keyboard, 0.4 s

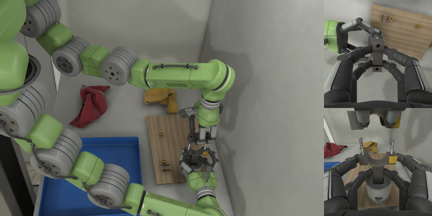R 208 888 670, -9 10 99, 100 0 9, 67, tips 18 -42 146, 18 41 146, -18 17 146, -18 -17 146. L 206 801 684, -1 100 0, -29 -1 96, 14, tips 18 15 146, 18 -16 146, -18 -16 146, -18 14 146. Base. Camera 1011, 7 71 70, 99 -10 0

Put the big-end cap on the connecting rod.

R> x15 ring 0 -1 1 L> d1 f3 s4 e9 x14
